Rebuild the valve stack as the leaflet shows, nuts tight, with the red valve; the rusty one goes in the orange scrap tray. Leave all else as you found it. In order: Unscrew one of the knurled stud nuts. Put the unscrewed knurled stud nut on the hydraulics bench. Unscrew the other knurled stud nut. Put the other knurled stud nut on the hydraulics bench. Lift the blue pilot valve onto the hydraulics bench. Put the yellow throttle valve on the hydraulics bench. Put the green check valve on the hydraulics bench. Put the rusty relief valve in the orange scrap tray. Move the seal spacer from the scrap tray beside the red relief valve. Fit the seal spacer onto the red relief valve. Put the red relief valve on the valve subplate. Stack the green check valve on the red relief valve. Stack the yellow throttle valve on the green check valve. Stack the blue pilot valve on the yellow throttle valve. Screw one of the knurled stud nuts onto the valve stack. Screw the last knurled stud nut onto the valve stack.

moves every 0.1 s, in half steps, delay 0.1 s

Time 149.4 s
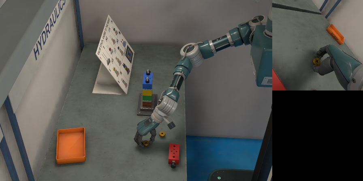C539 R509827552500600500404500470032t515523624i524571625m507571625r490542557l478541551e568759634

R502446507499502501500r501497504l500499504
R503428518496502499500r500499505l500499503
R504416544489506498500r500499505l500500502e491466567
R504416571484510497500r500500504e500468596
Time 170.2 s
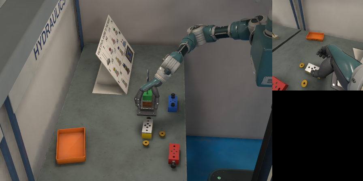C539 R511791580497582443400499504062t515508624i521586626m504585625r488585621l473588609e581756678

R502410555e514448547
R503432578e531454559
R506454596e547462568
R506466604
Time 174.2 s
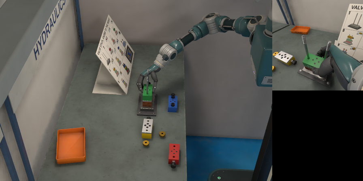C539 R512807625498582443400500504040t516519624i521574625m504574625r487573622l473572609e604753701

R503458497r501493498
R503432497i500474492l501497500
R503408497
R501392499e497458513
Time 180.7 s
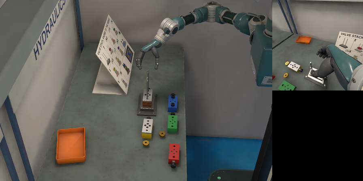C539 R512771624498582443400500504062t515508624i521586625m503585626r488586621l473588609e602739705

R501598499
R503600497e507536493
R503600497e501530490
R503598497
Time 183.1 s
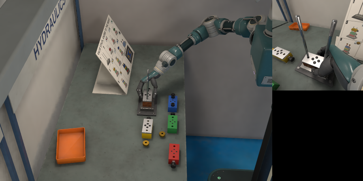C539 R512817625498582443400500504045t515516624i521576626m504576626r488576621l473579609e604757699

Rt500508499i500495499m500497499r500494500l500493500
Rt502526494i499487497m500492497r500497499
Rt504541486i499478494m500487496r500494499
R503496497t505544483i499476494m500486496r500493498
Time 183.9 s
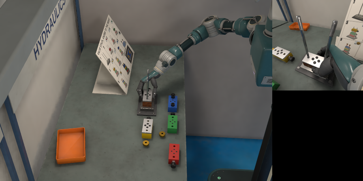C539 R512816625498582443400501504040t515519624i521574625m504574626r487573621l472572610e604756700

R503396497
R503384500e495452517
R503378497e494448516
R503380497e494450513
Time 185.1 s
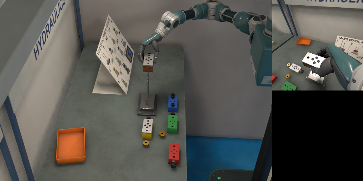C539 R513757624498582443400500504040t515519625i522573626m504573626r487572621l472571610e601734705

hold
hold
hold
hold
B501500502
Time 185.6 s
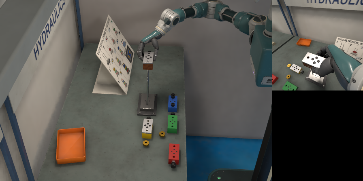C539 R513757625498582443400500504040t515519625i522574626m504573626r487572621l472571610e601733705

Rm500486495r501494499l501497499 B503500505
B505500508
B506501510
B507501512
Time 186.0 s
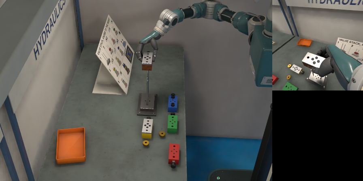C539 R510757622499582443400500502040t516519625i522574626m504573625r487572621l473571609e597733704

B509501515
B510500516
B510500517
B510500517
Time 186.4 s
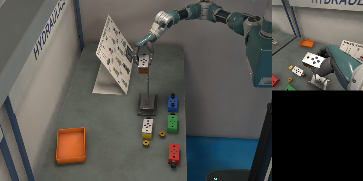C539 R506757616501582443400500498040t516519625i522574626m504573625r487572621l473571609e591733702

B510501518
B510501518
B510501517
B509500515
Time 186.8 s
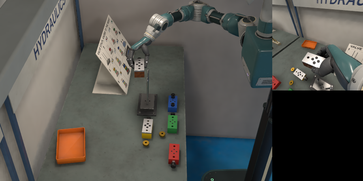C539 R500757608504582443400500493040t516519625i522574626m504573625r487572621l473571609e579733698

B508500513
Rt503546481i498475492m501486496 B507500512
B506500510
B504500507
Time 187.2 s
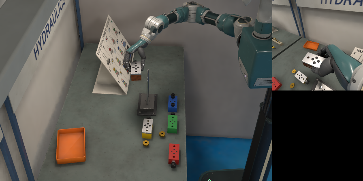C539 R497757603506582443401500489040t515519625i520574625m504573626r487572621l473571609e574733696

hold
B501500501
B501500502
B503500505
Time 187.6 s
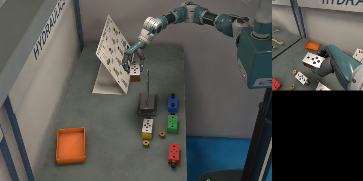C539 R496757602507582443401500488040t515519625i519574625m504573626r487572621l472570609e571733695

B505501508
B507501511
B508501513
B508500515
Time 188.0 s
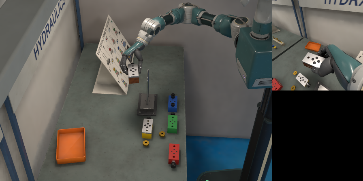C539 R494757598508582443401500486040t515519625i519574625m504573626r487572621l472570609e567734693

B509500516
B510500517
B511501517
B511501518
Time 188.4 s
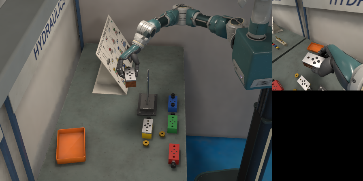C539 R490757591511582444402500482040t515519625i519574625m504573626r487572621l472570609e559733690

B510501518
B509500517
B509500515
Ri501475492l500498500 B508500513
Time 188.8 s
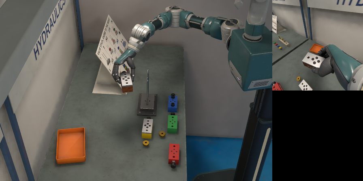C539 R486757582513582444403500477040t515519625i519574625m504573626r487572621l472570609e550733685

B507500511
B505500509
B504500506
B502501503
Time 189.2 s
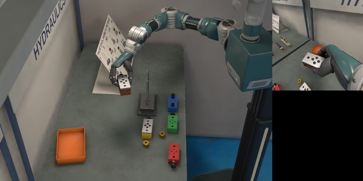C539 R483757578515582445403500474040t515519625i521573625m504573626r487572621l472571609e544733682

B501500502
B501500503
B503500505
B505500508
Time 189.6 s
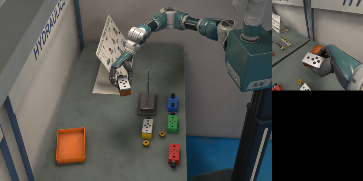C539 R483757576515582445404500473040t515519625i521573625m504573626r487572621l472571609e543733681

B506500511
B508500513
B509501515
B510501516
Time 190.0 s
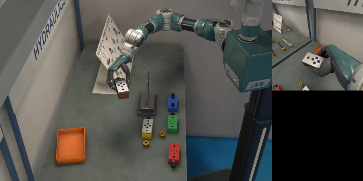C539 R481757571517582445405500470040t515519625i521573625m504573626r487572621l472571609e538734677

B510501517
B510500517
B510500518
B510501518
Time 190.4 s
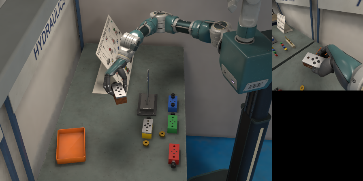C539 R478757561520582446406500465040t515519625i521573625m504573626r487572621l472571609e528733670

B510501517
B509501515
B508500513
B507500511
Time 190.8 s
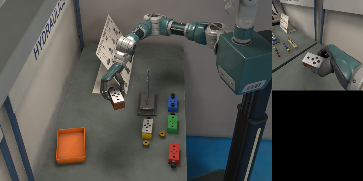C539 R476757554522582447408500461040t515519625i521573625m504573626r487572621l472571609e522733666

B505500508
B503500505
B502500503
B504500507
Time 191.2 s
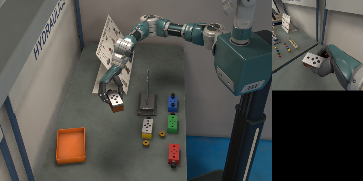C539 R474757551523582448409500459040t515519625i521573625m504573626r487572621l472571609e518733663

B512501520
B523502539
B533503556
B539503566
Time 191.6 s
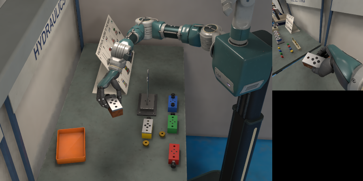C539 R472756539527582449412500453040t515519625i521573625m504573626r487572621l472571609e510734655

B541504569
B539504566
B533503557
B525502542
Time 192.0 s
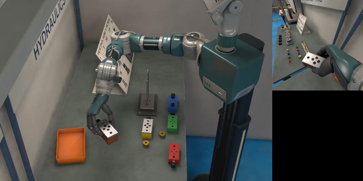C539 R468757503536582456423500437040t515519625i521573625m504573626r487572621l472571609e484734626

B514501524
hold
hold
hold
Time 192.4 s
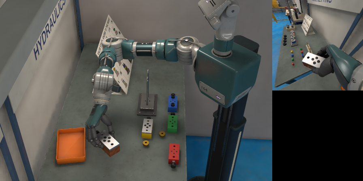C539 R469757492539582458427500432040t515519625i521573625m504573626r487572621l472571609e475733612

hold
hold
hold
hold
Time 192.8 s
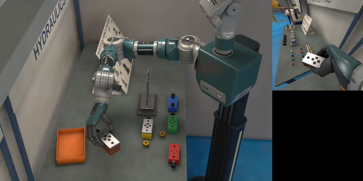C539 R469757492539582458426500432040t515519625i521573625m504573626r487572621l472571609e475734612

hold
hold
hold
hold
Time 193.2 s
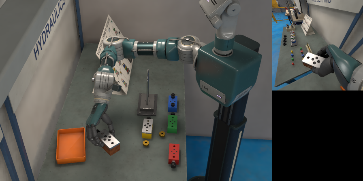C539 R470757492539582458426500432040t515519625i521573625m504573626r487572621l472571609e475733612

R487510518500506500500
R471528536500512500500
R454546555500518500500
R447552563500518500500
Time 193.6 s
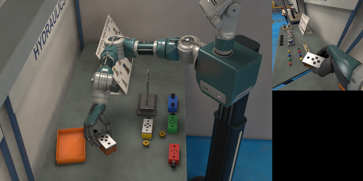C539 R465761496537582456423500436040t515519625i521573625m504573626r487572621l472571609e476734615

R443556564501520501500
R443556564501522501500
R444556563500522500500
R443556564500522500500
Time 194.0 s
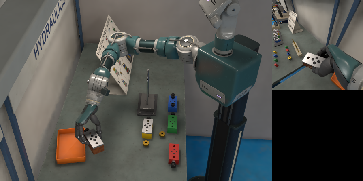C539 R451776511529582450413500450040t515519625i521573625m504573626r487572621l472571609e482737628

R443556564500522500500
R443556564501522501500
R443556564501520501500e513500522
R443556564500520500500e511502518
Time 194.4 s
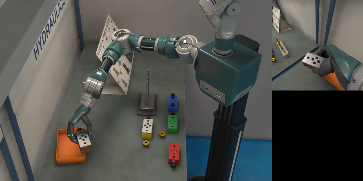C539 R440787522522582447408500462040t515519625i521573625m504573626r487572621l472571609e485738634

R443554564500522500500e509504514
R444556563500522503500e508508509
R446554561500522503500e503508503
R450552560500520500500
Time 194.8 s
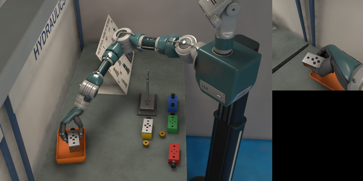C539 R426802536513582444403500477040t515519625i521573625m504573626r487572621l472571609e487739637

R460536548500516500500
R474524533500512500500
R490506515
hold
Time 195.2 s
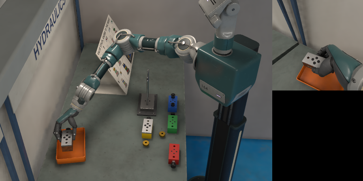C539 R418809544508582443401500486040t514519625i521573625m504573626r487572621l472571609e488741637

hold
R504492501
hold
Rt505546480l502498500
hold
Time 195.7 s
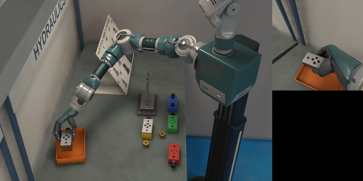C539 R418809544508582443401500486040t514519624i521573625m504573626r487572622l473571609e488741637

hold
hold
Rl500499500
R506490500
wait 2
R507492501
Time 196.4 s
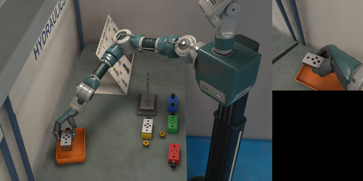C539 R418809544508582443401500486040t515519624i521574625m504573626r487572622l473572609e488741637

hold
R507496501
R512514508500496503500
R518534513500492503500
